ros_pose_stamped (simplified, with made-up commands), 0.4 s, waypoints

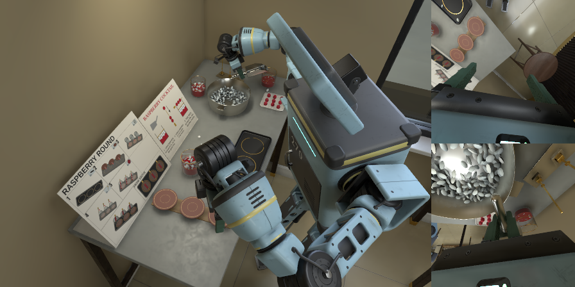R 91 -716 985, -45 5 -89, -9 -100 -1, 15. L 440 180 1248, 0 0 -100, 1 100 0, 110. Base. Camera 542 608 1970, -16 -66 -74, -98 22 1
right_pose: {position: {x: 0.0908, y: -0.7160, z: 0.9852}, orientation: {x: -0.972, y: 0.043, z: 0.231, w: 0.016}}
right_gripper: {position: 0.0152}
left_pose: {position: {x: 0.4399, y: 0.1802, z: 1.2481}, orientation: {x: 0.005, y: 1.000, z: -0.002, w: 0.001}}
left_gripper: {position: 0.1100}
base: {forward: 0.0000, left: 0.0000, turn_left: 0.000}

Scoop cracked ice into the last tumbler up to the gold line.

right_pose: {position: {x: 0.0908, y: -0.7158, z: 0.9856}, orientation: {x: -0.972, y: 0.043, z: 0.232, w: 0.016}}
right_gripper: {position: 0.0000}
left_pose: {position: {x: 0.4399, y: 0.1803, z: 1.2481}, orientation: {x: 0.005, y: 1.000, z: -0.002, w: 0.001}}
base: {forward: -0.0002, left: 0.0000, turn_left: 0.000}
